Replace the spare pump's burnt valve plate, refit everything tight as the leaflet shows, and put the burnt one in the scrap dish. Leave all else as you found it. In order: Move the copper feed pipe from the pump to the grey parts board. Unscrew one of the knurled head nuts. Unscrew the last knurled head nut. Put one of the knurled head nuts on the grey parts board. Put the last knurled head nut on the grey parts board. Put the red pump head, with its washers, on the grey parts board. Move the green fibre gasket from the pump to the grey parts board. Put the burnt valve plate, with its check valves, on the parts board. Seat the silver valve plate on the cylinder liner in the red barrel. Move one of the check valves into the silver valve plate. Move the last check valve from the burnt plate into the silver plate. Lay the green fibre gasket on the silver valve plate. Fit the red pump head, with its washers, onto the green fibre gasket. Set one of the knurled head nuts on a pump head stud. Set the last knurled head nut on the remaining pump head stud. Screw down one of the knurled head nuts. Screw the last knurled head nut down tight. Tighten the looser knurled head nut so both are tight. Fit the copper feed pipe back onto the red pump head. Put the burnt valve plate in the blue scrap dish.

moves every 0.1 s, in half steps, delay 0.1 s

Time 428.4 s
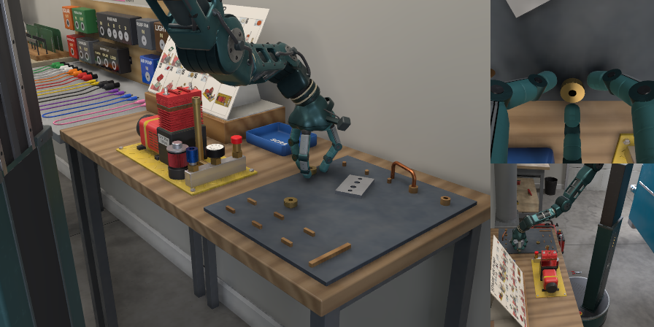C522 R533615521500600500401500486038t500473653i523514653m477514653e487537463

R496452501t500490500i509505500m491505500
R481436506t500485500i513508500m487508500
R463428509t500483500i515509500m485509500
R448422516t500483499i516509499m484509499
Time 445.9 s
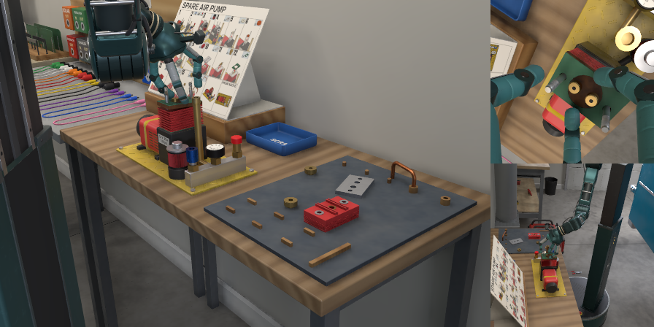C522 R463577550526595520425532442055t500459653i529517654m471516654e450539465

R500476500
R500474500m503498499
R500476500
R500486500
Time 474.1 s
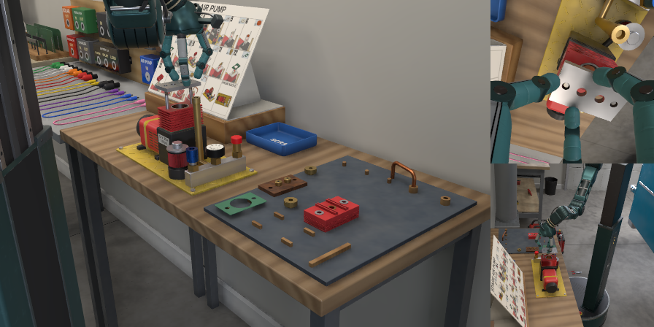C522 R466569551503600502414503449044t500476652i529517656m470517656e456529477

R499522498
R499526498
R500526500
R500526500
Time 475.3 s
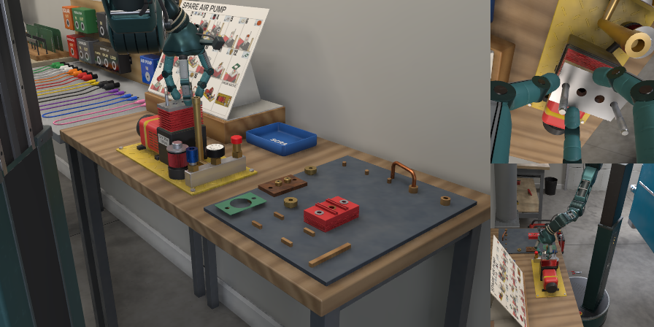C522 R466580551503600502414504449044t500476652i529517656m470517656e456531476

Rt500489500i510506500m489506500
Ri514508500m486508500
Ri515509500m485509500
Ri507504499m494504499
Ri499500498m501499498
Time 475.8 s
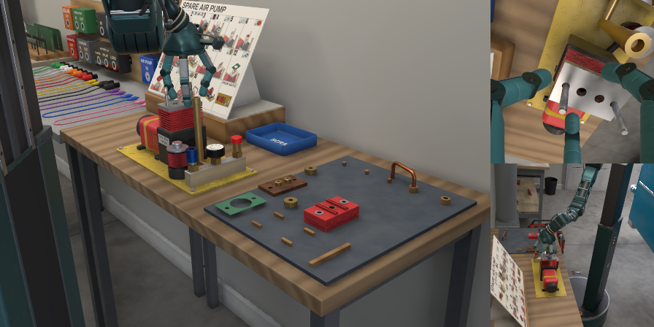C522 R466580551503600502414503449071t500466652i541524656m458524656e456531475

Rm504498497
Ri497498498m503498498
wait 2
R499496498
R499488498
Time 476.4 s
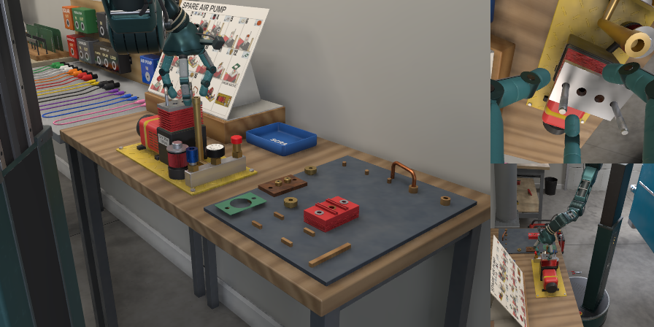C522 R466580551503600502414503449065t500465652i538522653m461522653e456531476

R500480500
R500474500
R500466500
R500460500
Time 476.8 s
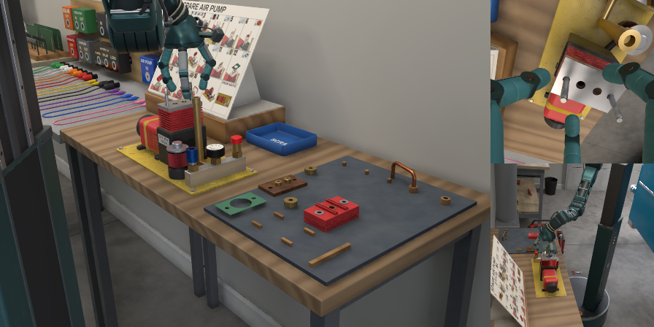C522 R466574551503600502414503449065t500465652i538522653m461522653e456530476

R500456500
R500458500
R500476500
R502492499
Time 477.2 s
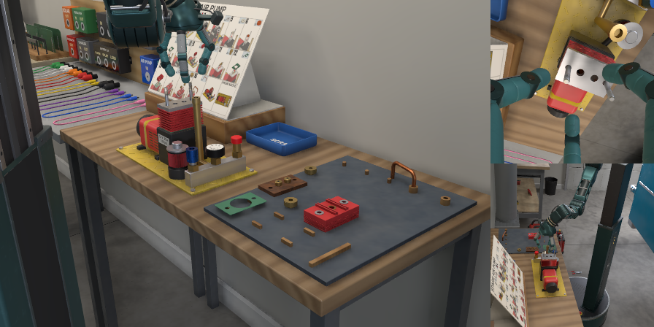C522 R466566551503600503414504449065t500465652i538522653m461522653e456529478

hold
R500500500
Ri501500500
Rt500493502i506503501m495503501
Rt500477504i517510502m484509502
Rt500464503i527516501m473516501
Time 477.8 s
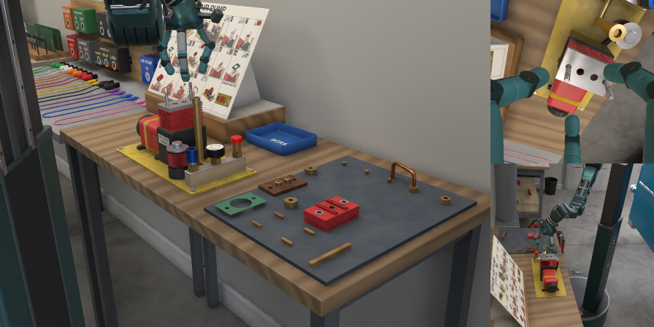C522 R466566551503600502414503449072t500461654i541524653m459524654e456529478

Rt500460498i528516498m472516498
Ri520511497m480511497
Rt500485497
Rt500495498
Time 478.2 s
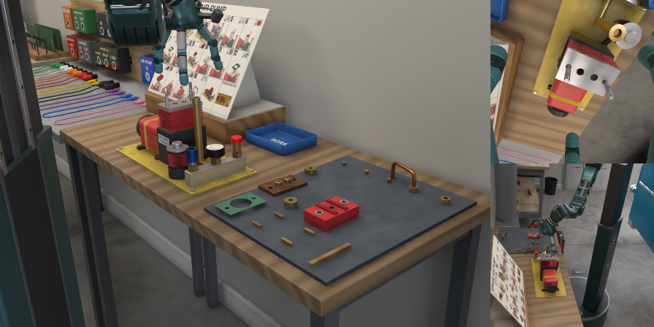C522 R466566551503600502414503449148t500417653i572542653m428541653e456529478

hold
hold
R533502473500506500500t500506500i497498500m502499500
R567506445500514500500t500513500i492496500m507496500
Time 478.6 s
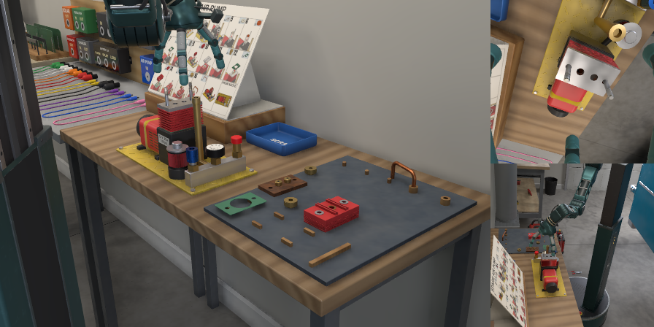C522 R468566549503600502413504450148t500417652i572542652m428542653e457530476

R581508432501516502500t500513500i489494500m510494500
R580506433499516503500t500509500i490494500m510495500
R578510436498518501500t500505500i490494500m509495500
R575518439498518501500t500504500i490494500m509495500
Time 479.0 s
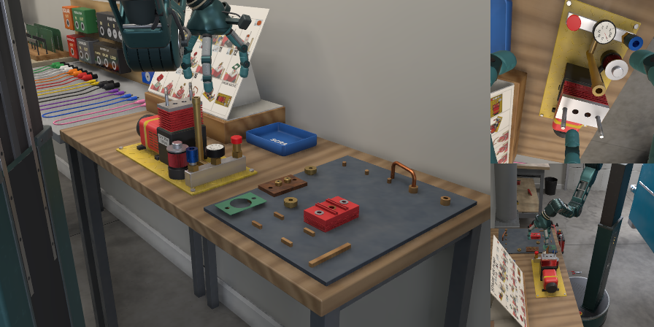C522 R486568534502600503408502462122t500431653i559534653m440535653e465539467

R572532442498516501500t500504500i490494500m509495500
R567548445498514501500t500506500i490494500m509495500
R560562450498512501500t500507500i490494500m509495500
R555572455498510501500t500508500i490494500m510494500
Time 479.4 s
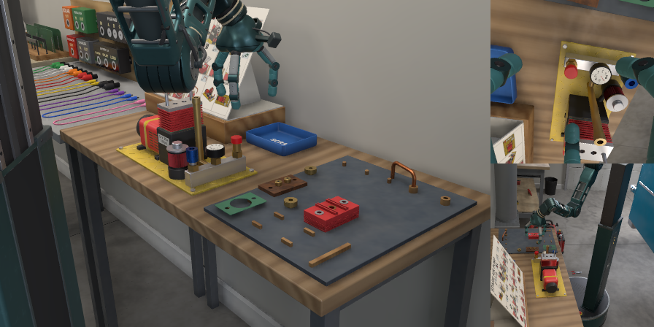C522 R500578522501600501404501472099t500438653i547527653m450529653e471545457

R552576459498510501500t500508500i490494498m510494500
R548578460500510500500t500508500i490494493m510494497
R548578460500510500500t500508500i490494489m510494492
R548578460500512500500t500509500i489494486m510494487
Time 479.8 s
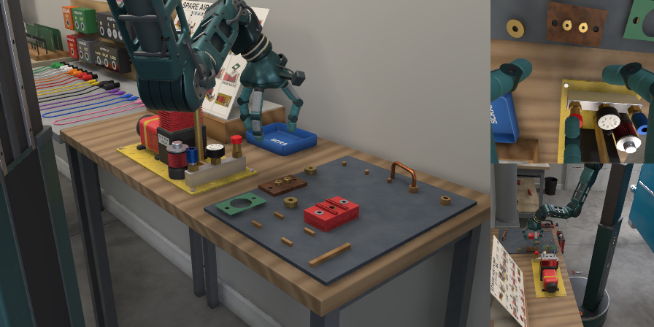C522 R511595513500600500402500479072t500448653i534519646m463521650e473549448

R550578459500512500500t500512495i491495491m510494487
R546572460500510500500t500512491i497498495m508495491
R528544476t500511487i498499498m503498496
Rt500511489m503498499
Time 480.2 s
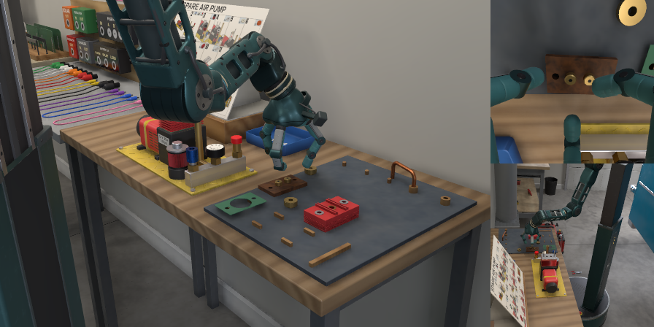C522 R520609505499600500401499486048t500463644i526515637m474515637e475551443

R500500500t500509496i496497498m504498498
R498498501499500498500t500508501i486492492m514492492
Rt500496503i500500501m500500501
Rt500498497m497502502
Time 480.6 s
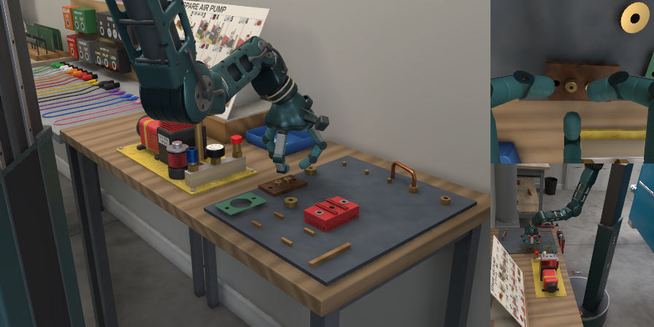C522 R520609506500600500401500486030t500472641i518510632m482510633e475551443

R500502500t500499496i507504504
R500516500500504500500t500509493i495497497m504497497
R500532500500508500500t500515492i484491490m515491490
R501530502500508500500t500504498i495497497m505497497
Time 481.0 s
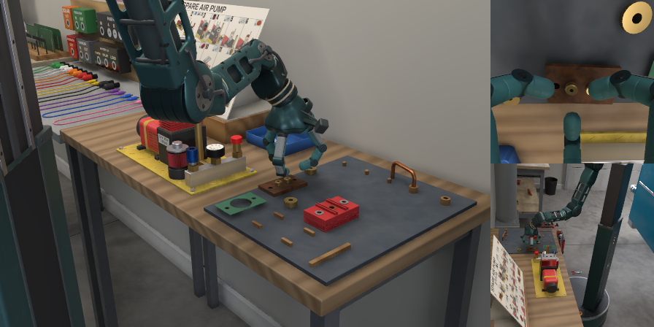C522 R520613505500600500401500489025t500477633i517510633m482510633e475551444

R501522502t500494503i507504504m493504504
R500516500
R499512498
R500510500
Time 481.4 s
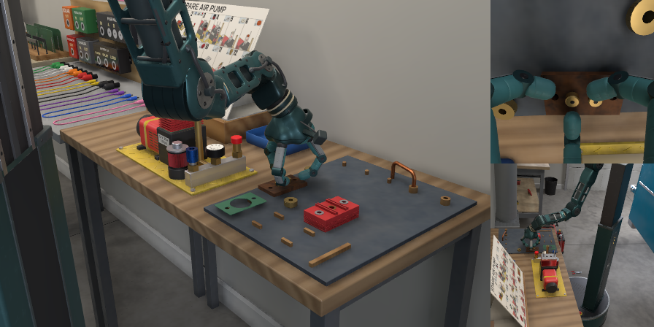C522 R520617506500600500400500491038t500472636i523513636m477514636e476550444

R500512500
hold
R500502500
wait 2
Rt500507500i496498500m504498500
hold
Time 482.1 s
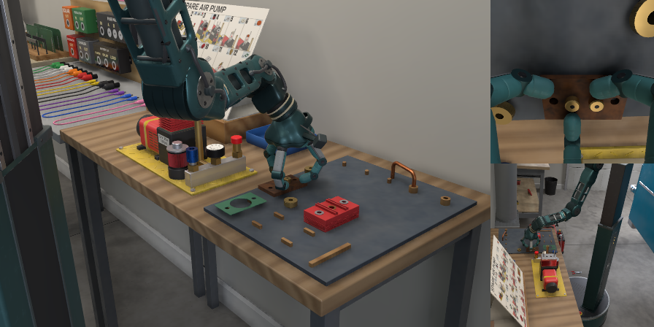C522 R520618506500600500400500491039t500472636i524514636m476514636e476550445

Ri496498500m504498500
Rt500503500i496498500m504498500
Ri496498500m504498500
Rt500502500i496498500m504498500
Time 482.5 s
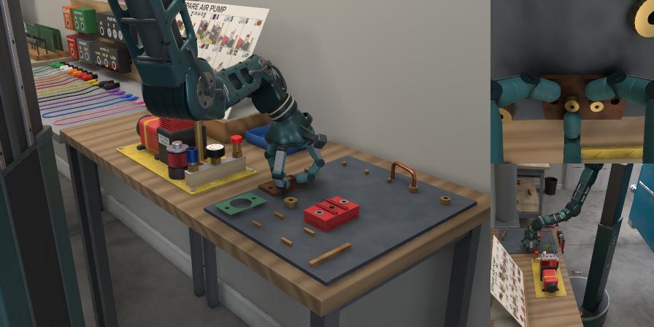C522 R520618506500600500400500491027t500479636i519511636m481511636e476550445

Rt500503500i496498500m504498500
Rt500503500i496498500m500500501
Rt500503500i496498500
Rt500504500i496498500
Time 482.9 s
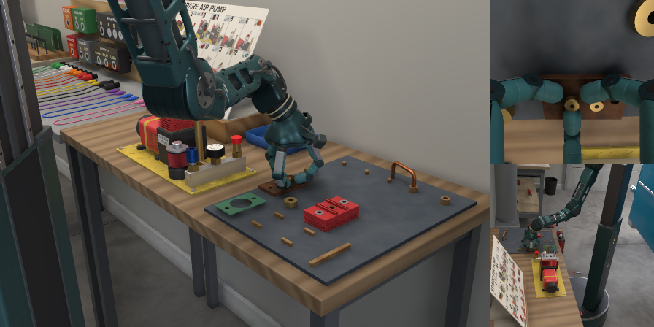C522 R520618506500600500400500491020t500482636i515508636m483510636e476550445

Ri496498500m499501500
Rt500504500i496498500
Rt500504500i496498500
Ri496498501
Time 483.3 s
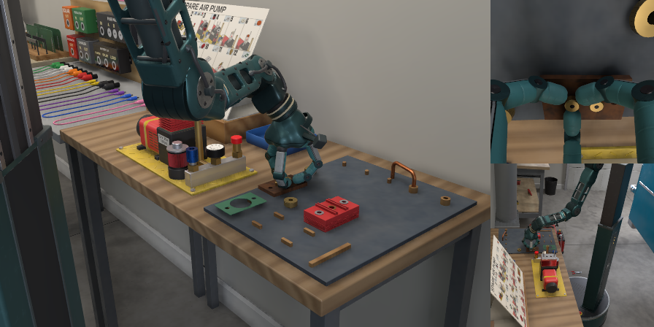C522 R520618506500600500400500491014t500487636i510506636m482510636e476550445

Rt500504501i501500501
hold
Rt500500499i499499499m502499499
Rt500500498i495497497m505497497
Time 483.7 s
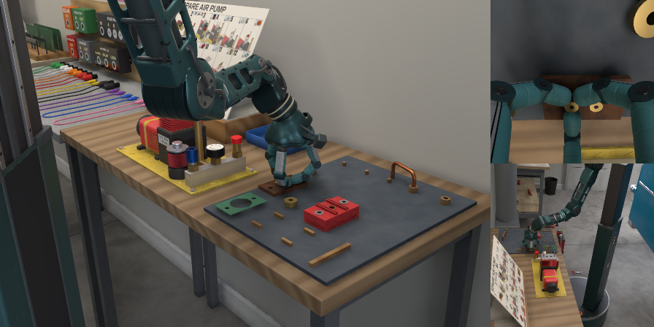C522 R520618506500600500400500491011t500490636i510506636m481511636e476550445

hold
Ri497499499m503499499
hold
hold
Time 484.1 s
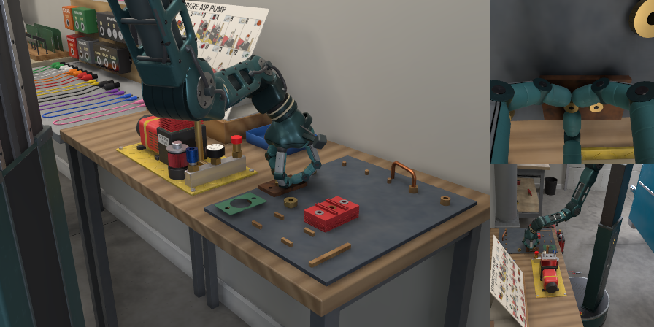C522 R520618506500600500400500491010t500489635i508505636m482510636e476550445

R502498499
R502496499m503499499
R501492502i497499498
R501490502m504498498
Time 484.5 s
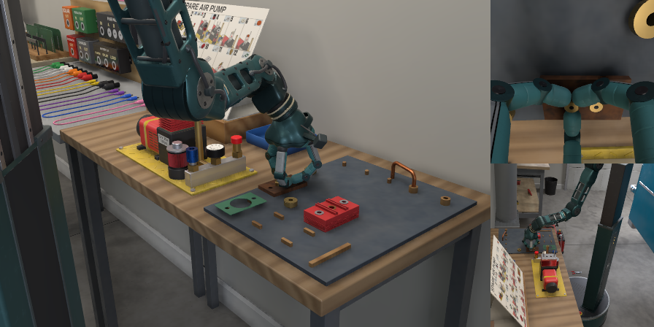C522 R520618506500600500400500491010t500489635i508505636m482510636e476550444

R500490500
R499488498i497499498
R500484500i497499498
R500480500i497499498
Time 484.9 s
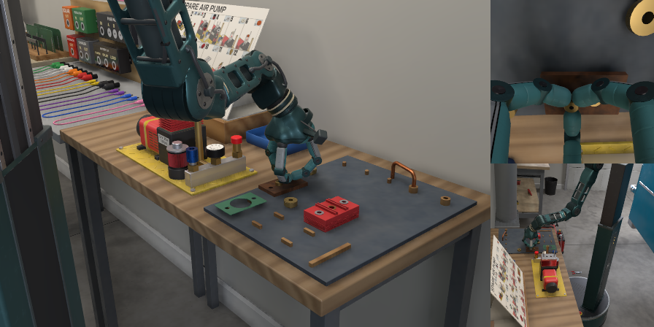C522 R520615506500600500400500491010t500489635i508505636m482510636e476550444

R500480500i497499498
R499482498i496499498
R500488500t500501500
Rm504498498
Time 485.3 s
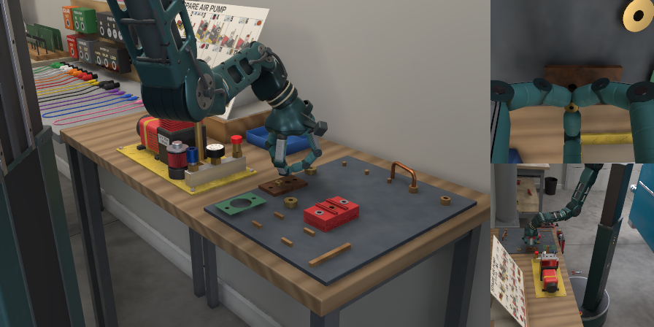C522 R520611506500600500400500491010t500489635i508505636m482510636e475551444

hold
hold
R478466517i496499497m505498497
R456432533
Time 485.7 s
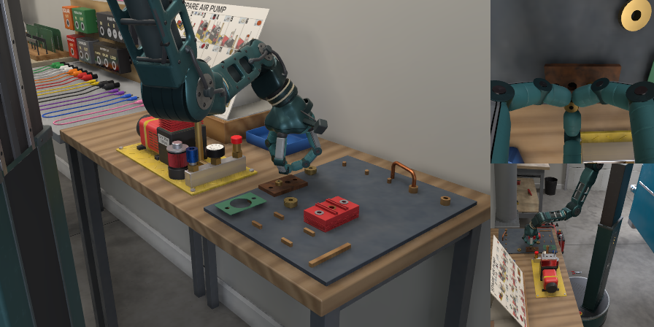C522 R520610506500600500400500491010t500489636i508505636m482510636e475550445

R447420540500498500500
R446420540m504498498
R447420540
R447422540
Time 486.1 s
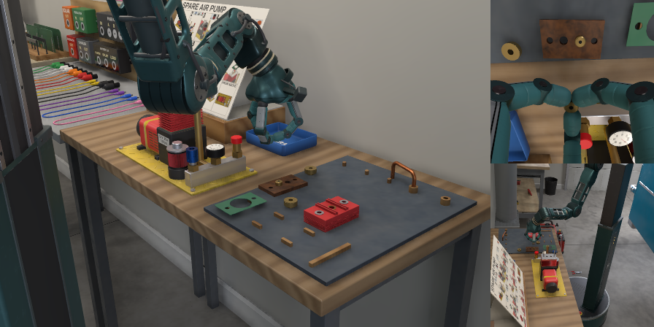C522 R508593515500600500401500490010t500489636i508504636m483510636e472548452

R447422540i496499497
R446424540501498502500
R439434544
R432448551498498501500
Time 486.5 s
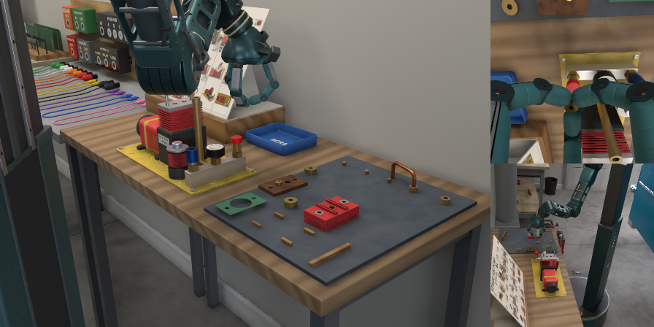C522 R497576524500600501401500489010t500489636i508504636m483510636e469542462

R424466558498498501500
R421482561
R419492561500498500500
R418496559
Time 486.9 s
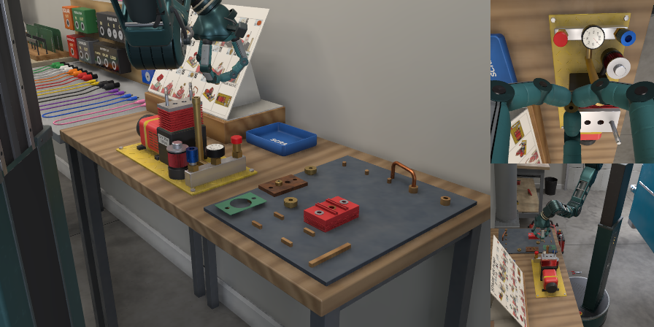C522 R480570537500600500401500488010t500489636i508504636m483510636e461533474

R423502556501498502500
R435510548501498502500
R461520529
R487528511
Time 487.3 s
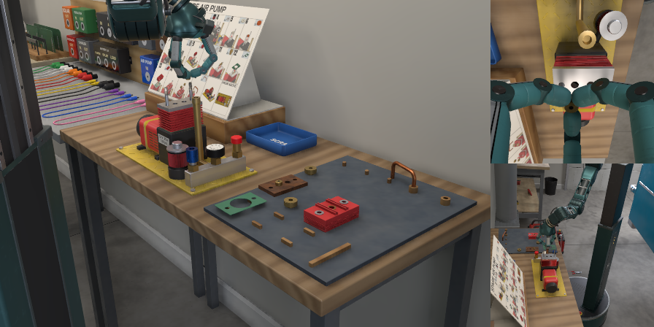C522 R465571548500600499401500486010t500489636i508504636m483510636e454524481

R499534503
R502534499
R501534497
R500532500
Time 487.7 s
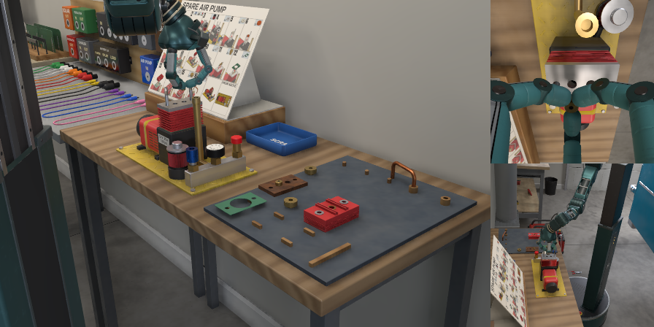C522 R464578549500600500401500486010t500489636i508504636m483510636e454525481

R500520500
hold
Ri496499498
Ri496499498
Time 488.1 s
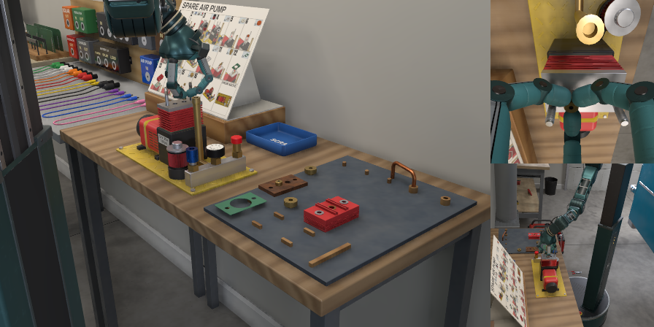C522 R464582549500600500401500487010t500489636i508504636m483510636e455525481

R500500500i496499497
R500504500i496499497
R500506500i496499497
R499506498i496499497
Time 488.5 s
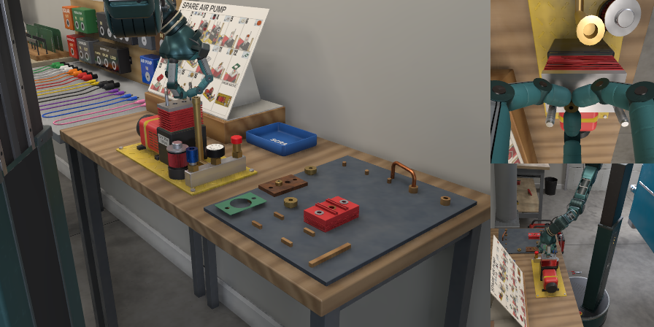C522 R464582549500600500401500486010t500489636i508504636m483510636e455525481

R499504498i496499497
R500504500i496499497
R500506500i496499497
R500504500i496499497
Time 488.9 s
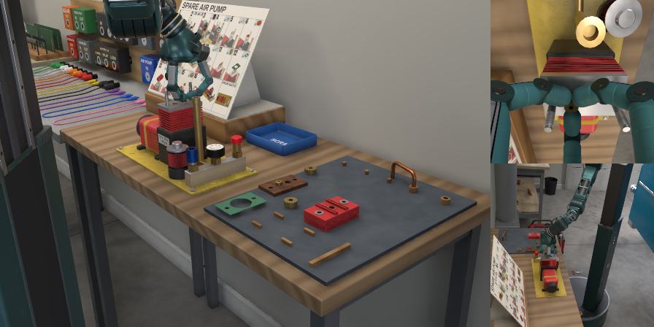C522 R464583548500600500401500486010t500489636i508504636m483510636e454525481

R500504500i496499497
Ri496499497
Ri496499497
Ri496499497
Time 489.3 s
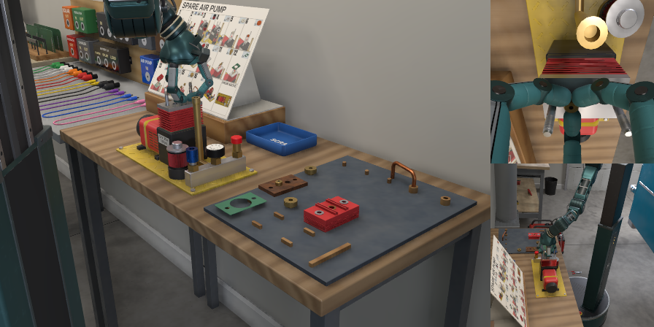C522 R464584549500600500401500487010t500489636i508505636m483510636e455525481

Ri496499498
Ri496499498
R500502500i496499498
Ri496499497
R498502501i496499497
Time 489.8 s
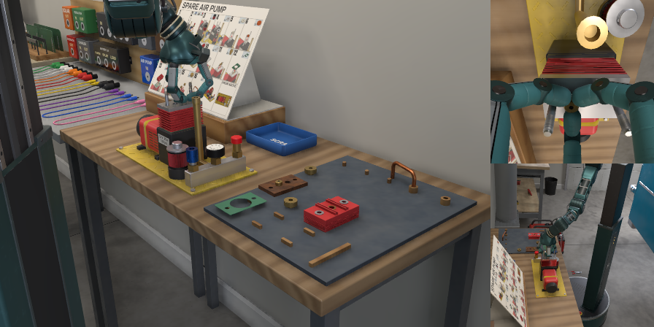C522 R464584549500600500401500486010t500489636i508505636m483510636e454525481

R498502501i496499497
Ri496499497
Ri496499497
Ri496499497
Ri496499498
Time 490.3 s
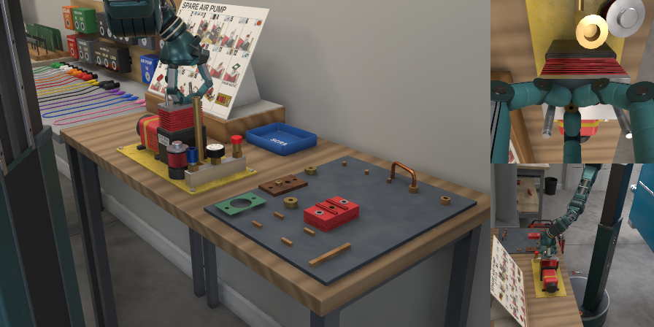C522 R464585549500600500401500486010t500489636i508504636m483510636e454525481

Ri497499498
Rt500501500i499500500m501499500
Rt500499500i501500500m499500500
Rt500498500i501501500m499501500
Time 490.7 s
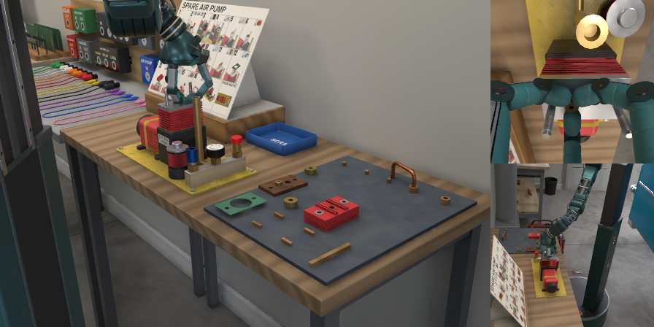C522 R464585549500600500401500486011t500489636i508505636m482510636e454525481

Rt500497500i502501500m498501500
Rt500497500i502501500
Rt500493500i506504500m495503500
Rt500487501i513507500m491505502
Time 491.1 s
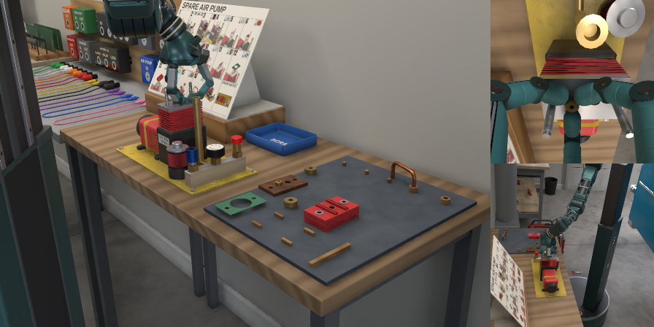C522 R464585549500600500401500486018t500485636i511506636m479512636e454525481

Rt500485502i515508500m489506506
Rt500490501m492505504
Rm493504504
R499506498t500499499m493504503
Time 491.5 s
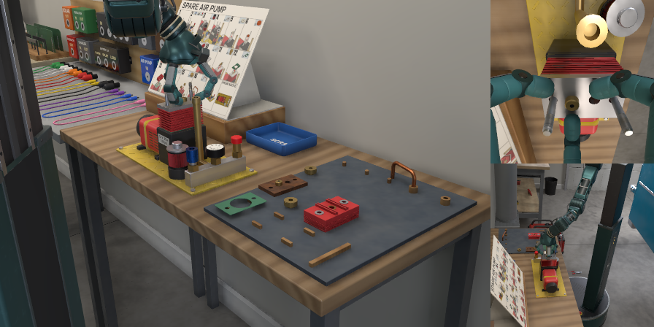C522 R464584549500600500401500487043t500471637i525514636m472516639e454525481

Rm493504504
Rm493504504
Rm492504504
hold
Rm492505504
hold
Rm492504505
R500506500
